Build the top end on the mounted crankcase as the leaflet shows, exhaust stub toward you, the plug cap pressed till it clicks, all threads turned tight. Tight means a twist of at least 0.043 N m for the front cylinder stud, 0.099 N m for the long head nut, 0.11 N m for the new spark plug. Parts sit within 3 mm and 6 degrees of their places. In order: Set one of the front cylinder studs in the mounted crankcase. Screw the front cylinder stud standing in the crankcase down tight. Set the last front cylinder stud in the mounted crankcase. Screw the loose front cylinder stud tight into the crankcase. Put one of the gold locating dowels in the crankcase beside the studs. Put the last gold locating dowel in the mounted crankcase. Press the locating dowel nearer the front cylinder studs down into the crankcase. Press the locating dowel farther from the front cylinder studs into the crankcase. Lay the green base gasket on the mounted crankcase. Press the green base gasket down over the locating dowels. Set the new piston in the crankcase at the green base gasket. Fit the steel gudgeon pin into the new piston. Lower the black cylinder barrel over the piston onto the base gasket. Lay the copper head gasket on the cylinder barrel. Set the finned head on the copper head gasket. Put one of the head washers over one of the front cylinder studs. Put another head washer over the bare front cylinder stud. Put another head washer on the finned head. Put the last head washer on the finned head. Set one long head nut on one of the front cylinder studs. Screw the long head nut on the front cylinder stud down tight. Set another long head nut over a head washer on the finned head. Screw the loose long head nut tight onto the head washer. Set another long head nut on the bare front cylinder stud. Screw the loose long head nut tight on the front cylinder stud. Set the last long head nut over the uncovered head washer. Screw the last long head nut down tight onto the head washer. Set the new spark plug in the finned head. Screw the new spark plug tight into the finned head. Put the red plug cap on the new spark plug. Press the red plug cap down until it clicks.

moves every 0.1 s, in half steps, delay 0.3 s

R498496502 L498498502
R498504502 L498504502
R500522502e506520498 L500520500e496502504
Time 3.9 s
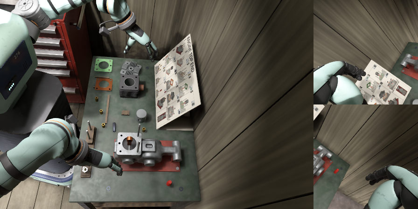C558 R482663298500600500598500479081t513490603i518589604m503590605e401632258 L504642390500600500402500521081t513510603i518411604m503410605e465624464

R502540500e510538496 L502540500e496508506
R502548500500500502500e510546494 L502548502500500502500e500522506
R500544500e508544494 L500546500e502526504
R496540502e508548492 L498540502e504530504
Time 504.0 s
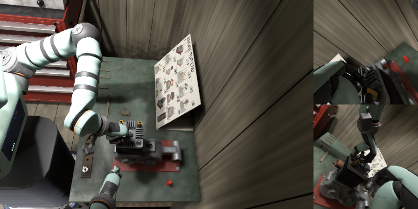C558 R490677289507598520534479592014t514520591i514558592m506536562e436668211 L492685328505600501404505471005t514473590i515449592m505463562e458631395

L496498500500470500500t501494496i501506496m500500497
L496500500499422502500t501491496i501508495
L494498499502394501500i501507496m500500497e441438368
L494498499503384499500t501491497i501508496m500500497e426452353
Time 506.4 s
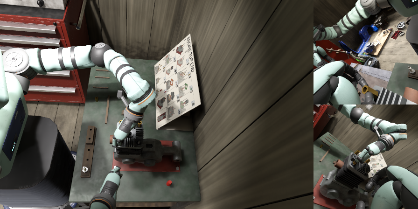C558 R490677289507598520534479592014t514520591i514558592m506536562e436668211 L492685327496600495556506583003t515472590i515451592m505462553e468664400

L499496508501386498500i500498500
L499496506499380497500t501502500i500497500
L498498504498380499500t501503500i500498500e480474561
L499498502498382499500t500505500i499494499m500501502
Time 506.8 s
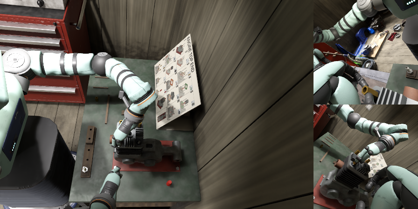C558 R490677290507598520534479592014t514520591i514558592m506536562e436668211 L492685327498600496529504596005t514473590i515450592m505462553e467672409

L497496501498382499500t500503500m500501506
L495496502498382499500i499496499m500501507
L495496502498382499500i500499500m500501506
L496496500498382499500t500496500i501505500m500500505
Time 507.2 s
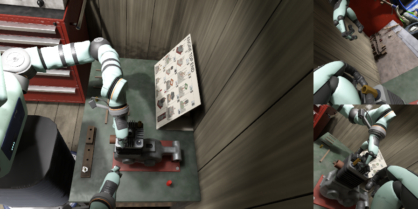C558 R490677290507598520534479592014t514520591i514558592m506536562e436668211 L493685328502600497444504582010t515477590i515445592m505463554e463660417

L496496500501384498500t500495500
L495496502501384498500i501505500
L495494502500382500500i500505500
L495496502502382501500t500502500i500505500e444424362
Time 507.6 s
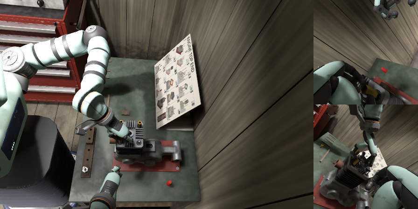C558 R490677290507598520534479592014t514520591i514558592m506536562e436668211 L492686328504600499400504508009t515476590i515445592m505464561e460638402

L495496502502382501500t500504500i500505500e431442352
L496494500501410498500t500500499i500502499e431462377
L498492499499500497500t501494497i501504497m500500498
L499494502500580500500t501491497i502507495m500500497
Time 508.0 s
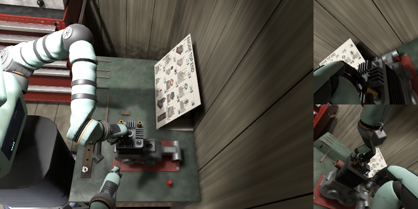C558 R490677289507598520534479592014t514520591i514558592m506536562e436668211 L492686329503600504431505428005t514475591i515450592m505464562e448620374

L498498506499612502500t501492497
L498498504497618501500t501492497i502509495m500500497
L499498502497618501500m500500497
L498496499500618500500t500492497e546590631
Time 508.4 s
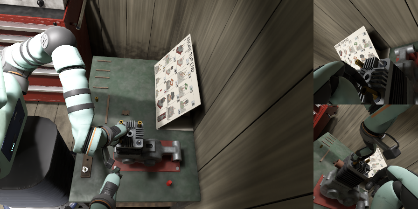C558 R490677289507598520534479592014t514520591i514558592m506536562e436668211 L492685328504600504422505438003t515473589i516451591m505464560e448618383

L498496499500618500500m500500497
L497498501498618499500
L497498501498618499500
L499498502500618500500t502492496m500500498
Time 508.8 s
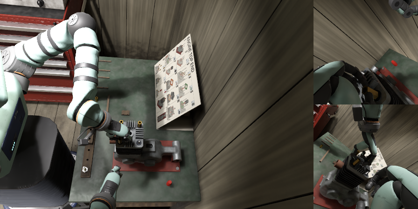C558 R491677290507598520534479592014t514520591i514558592m506536562e436668211 L492685328504600500403504523002t514472590i517451592m505464557e457635410

L499496502497616501500
L497496501497616501500
L497498501497618501500m500499499
L497498501498614504500
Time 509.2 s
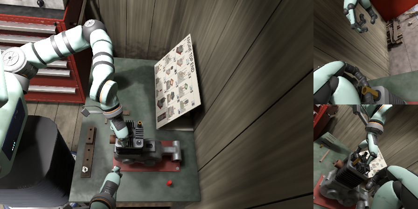C558 R490677289507598520534479592014t514520591i514558592m506536562e436668210 L493685327503600497456504590002t514472590i517451592m505464555e461654420

L496496500499594502500
L496496500497576501500
L495496502499566502500t502494497i500508495e512530416
L497496503500506500500t501497499i500504498e508556466
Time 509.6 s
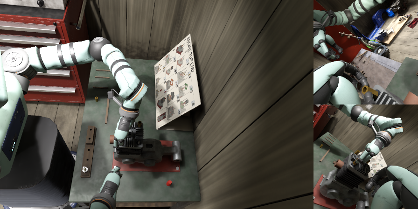C558 R490677289507598520534479592014t514520591i514558592m506536562e436668211 L492685327498600496538504592002t515472590i517451592m505463553e467663406

L499498502500430500500t500501500i500499500e496550544
L498498506500392500500
L498496506500384500500t499502500i500498500
L498498504500382500500t500503500i500498500e482482566
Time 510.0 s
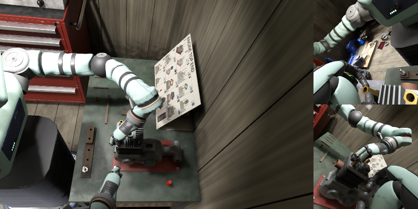C558 R491677289507598520534479592014t514520591i514558592m506536562e436668211 L492685327497600496555505583003t515472590i517451592m505463553e468671402

L499498502498382499500t500505500i500495499
L497498501498382499500t500503500i499495499m500501504
L497496503497386501500i498496499m500501506
L497494503496422498500t500501501m500501506
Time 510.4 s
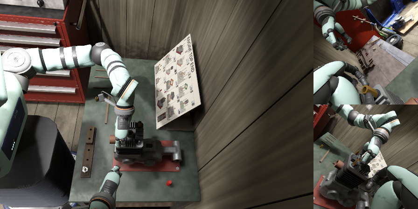C558 R490676290507598520534479592014t514520591i514558592m506536562e436668211 L493685328502600497472504596007t515475590i517447592m505463553e464667417

L497494501496470498500i498500500m500500505
Lm500500504
L498498504500500500500
hold
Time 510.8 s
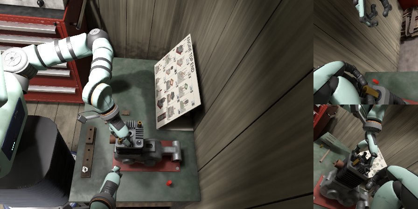C558 R490676289507598520534479592014t514520591i514558592m506536562e436668211 L492685328505600497418506557011t515477590i515443591m505464559e463654416

L497496501500496500500
L496498500499460502500
L495502502501414503500t500498500i500502500
L495500502502390501500t500495500i500505500
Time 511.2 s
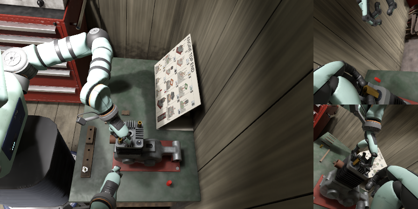C558 R491677290507598520534479592014t514520591i514558592m506536562e436668211 L493685328505600497417506556011t515478590i514443591m505464562e463654416

L496496500501384498500i501505500
L496496500501382498500i501505500
L495496502503382499500i501505500
L497496503502382501500t500503500i500505500e434432356
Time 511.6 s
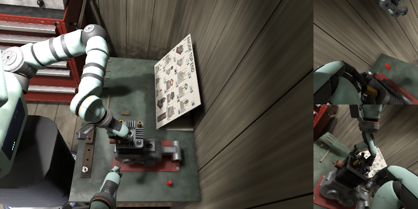C558 R490677290507598520534479592014t514520591i514558592m506536562e436668211 L492686328504600500400504495007t515475591i515446592m505464562e459635399

L497496503502388501500t500500499i500502499e424452354
L497492501501462498500t501496497i501503497m500500498e455472433
L499492502499556497500t501491496i501505496m500500497
L499496506498606499500t501494497
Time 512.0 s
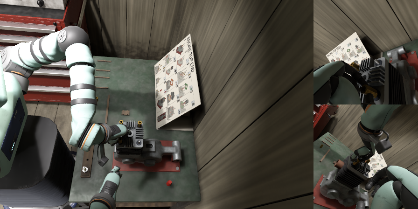C558 R490677289507598520534479592014t514520591i514558592m506536562e436668211 L492686329502600504441505419005t514475591i515451592m505464562e446619369

L499498506498618499500t501494498i501506497m500500497
L498498504500618500500i501506497m500500497
L498498499500618500500t500492497i502508497e551584635
L498496499498618499500t500491496m500500497
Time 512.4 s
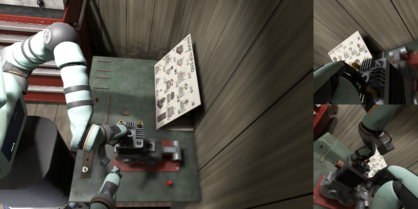C558 R490677290507598520534479592014t514520591i514558592m506536562e436668211 L492686328504600503414505449003t515473590i515451591m505464560e450619387

L499496502498618499500
L499498502498620499500i500509495m500500497
L497498501498618499500
L499498502498618499500
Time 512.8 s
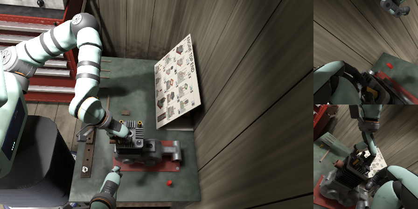C558 R491677290507598520534479592014t514520591i514558592m506536562e436668211 L492686328504600499406504535002t515472590i517451592m505464556e458637413

L499496502498618499500
L499496502497618501500i502510495m500499499
L497498501497618501500
L497498501497604501500
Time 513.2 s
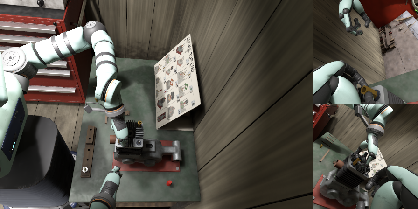C558 R490677289507598520534479592014t514520591i514558592m506536562e436668210 L492686327501600496468504595002t515472590i515451592m505464554e462656419

L497498501498586499500
L495496502498576499500t500492497e516526413
L497498503500524500500t500496499i501505498e510552452
L498500504500446500500t501500500i500499500
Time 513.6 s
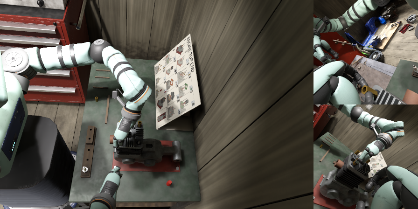C558 R490677289507598520534479592014t514520591i514558592m506536562e436668211 L492686327497600496546505588003t515472590i515451592m505463553e467663404

L499498506500398500500t501501500
L501498507500384500500t500502500i499497500e481510583
L500498504500382500500t500502500i500498500
L498498504498382499500t500504499i500497499
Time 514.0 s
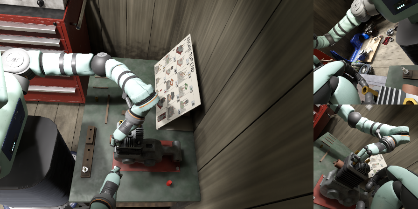C558 R490677289507598520534479592014t514520591i514558592m506536562e436668211 L492686327498600496541504591004t515473590i515450592m505463553e467671407

L497498503498382499500t499503500i499495499m500501504e487446531
L497496503498384499500i499495499m500501506
L497496503498384499500i499497500m500501507
L497494503498382499500i500501500m500500506
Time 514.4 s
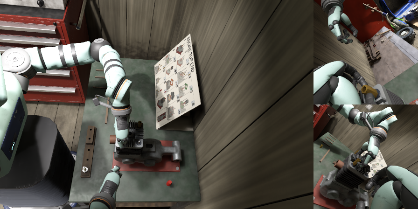C558 R490677290507598520534479592014t514520591i514558592m506536562e436668211 L493686328502600497455504589008t515476590i515447592m505463553e463663418

L496496500498382499500t500495500i501505500
L496496500500382500500
L495496502502382501500i501505500
L495496502502382501500t500499500i500505500
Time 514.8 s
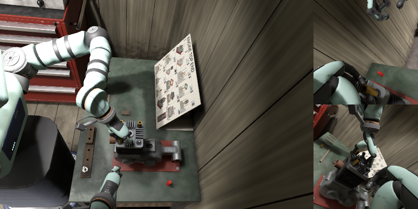C558 R490677290507598520534479592014t514520591i514558592m506536562e436668211 L492686328504600499402505521010t514477590i514444592m505464561e461641406

L495498502502382501500t500503500i500505500e434428354
L495498502502382501500i500505500e426450348
L498492499499444497500t501499499i500502499e450472413
L499494497498540499500t501493498i501504497m500500498
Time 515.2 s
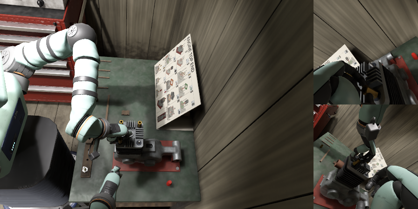C558 R490677289507598520534479592014t514520591i514558592m506536562e436668211 L492686329503600503422505438005t514474591i515450592m505464562e450622378

L498498504499598502500t501490496i502507494m500500497
L498496504499616502500
L499496502498618499500t501491496i501508496m500500497
L498496499498618499500m500500497e550576637
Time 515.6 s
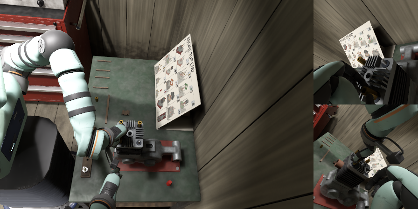C558 R490677289507598520534479592014t514520591i514558592m506536562e436668211 L492686328503600504430505429004t514474590i515451592m506464561e447617378

L498496499500618500500
L497496501499616502500m500500497e533608610
L497498501497616501500
L499498502498618499500
